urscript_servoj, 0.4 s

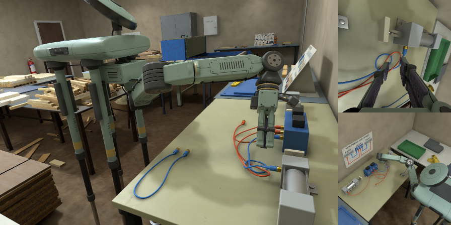R joints 49 114 -95 79 -95 104 19, 807 -211 936, 3 -55 -84, 11 -83 55, 28. Torso joints 563. Base. Camera 838 -840 1255, -45 83 -33, 89 45 -9
servoj([0.8467, 1.9959, -1.6627, 1.3721, -1.6664, 1.8142, 0.3241])
rq_move(197)
set_torso([0.563])
set_base([0.000, 0.000, 0.0000])

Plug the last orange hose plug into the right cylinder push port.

servoj([0.8434, 1.9934, -1.5392, 1.4946, -1.4852, 1.8600, 0.0732])
set_base([0.000, 0.000, 0.0002])
